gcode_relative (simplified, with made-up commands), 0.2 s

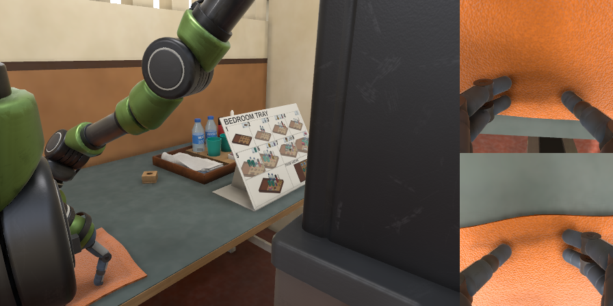R 585 52 21, 0 0 -100, -10 -99 0, 55, tips 0 -36 145, 12 36 146, -12 36 146. L 404 70 21, 0 0 -100, -10 -99 0, 54, tips 0 36 146, 12 -35 147, -12 -35 147. Base. Camera -127 234 448, 62 -72 -31, -76 -66 0

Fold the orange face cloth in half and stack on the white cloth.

T1 G91 G1 X-0.6 Y-0.2 Z-1.8 A0.0 B0.0 C0.0 S55.2
T2 G91 G1 X-0.1 Y-0.3 Z-2.7 A0.0 B0.0 C0.0 S54.3
